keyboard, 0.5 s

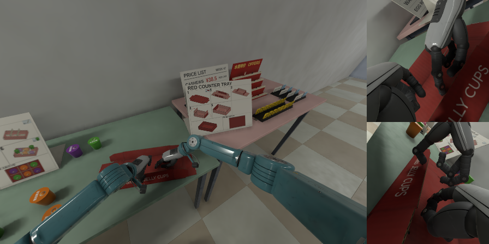R -80 590 349, -19 98 0, -98 -19 0, 0, tips 33 78 94, 28 110 121, 5 40 64. L -173 552 298, 3 99 11, -19 11 -98, 26, tips 14 -19 106, 16 -76 108, 6 -44 74. Base. Camera 1388, 0 64 77, 100 0 0

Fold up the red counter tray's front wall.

L> a4 f10 w10 q2 x1 thumb 1 1 1
